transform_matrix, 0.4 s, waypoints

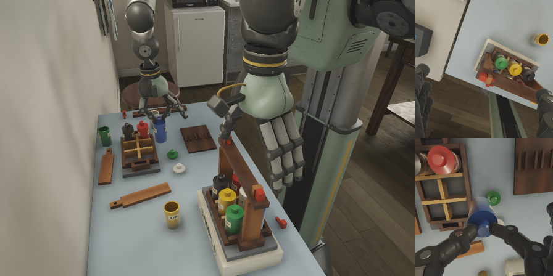R 434 -236 172, -6 1 -100, -96 26 7, 11, tips 0 -16 144, 23 82 143, 0 13 145, -23 84 143. L 456 265 364, 0 0 -100, 9 -100 0, 126, tips 0 76 145, 23 -74 147, 0 -74 147, -23 -74 147. Base. Camera 717 552 657, -42 -71 -57, -86 51 0
right matrix: -0.265 -0.962 -0.064 0.434 -0.964 0.264 0.015 -0.236 0.003 0.066 -0.998 0.172; gripper: 0.011; thumb: 0.000 -0.016 0.144; index: 0.023 0.082 0.143; middle: 0.000 0.013 0.145; ring: -0.023 0.084 0.143
left matrix: 0.996 0.086 0.003 0.456 0.086 -0.996 0.004 0.265 0.004 -0.004 -1.000 0.364; gripper: 0.126; thumb: 0.000 0.076 0.145; index: 0.023 -0.074 0.147; middle: 0.000 -0.074 0.147; ring: -0.023 -0.074 0.147
base: 0.000 0.000 0.000

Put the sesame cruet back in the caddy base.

right matrix: -0.266 -0.962 -0.063 0.491 -0.964 0.265 0.017 -0.233 0.001 0.065 -0.998 0.165; gripper: 0.000; thumb: 0.000 0.004 0.134; index: 0.023 0.078 0.145; middle: 0.000 -0.017 0.128; ring: -0.023 0.079 0.145
left matrix: 0.996 0.086 0.005 0.455 0.086 -0.996 0.004 0.264 0.005 -0.004 -1.000 0.364
